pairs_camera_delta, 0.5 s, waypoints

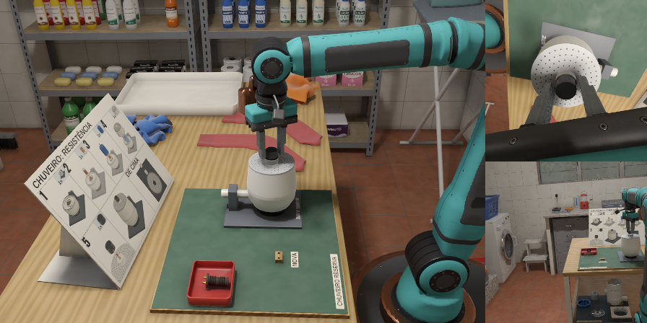R 68 -25 1207, 4 85 53, -93 22 -29, 37. Camera 805, -3 -85 -53

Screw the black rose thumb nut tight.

position x=+0 y=+0 z=+0 rotation rx=-2.5 ry=-62.4 rz=-38.6
